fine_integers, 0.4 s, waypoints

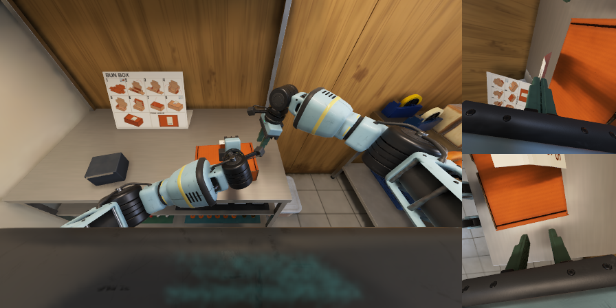R 555 -126 964, -1 20 -98, 100 9 1, 33. L 518 5 995, 90 11 -42, -42 -3 -91, 0. Base. Head 0 50. Camera 104 0 1428, 64 0 -77, 0 -100 0
55454,-12642,96362,-20160,-22051,-2135,3343,51798,538,99504,-15806,14262,-8866,3,0,0,0,-14,8737

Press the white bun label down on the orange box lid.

55479,-11855,96131,-20159,-22049,-2132,3343,51609,333,98697,-15756,14344,-8914,0,7,-3,-1,15,8731
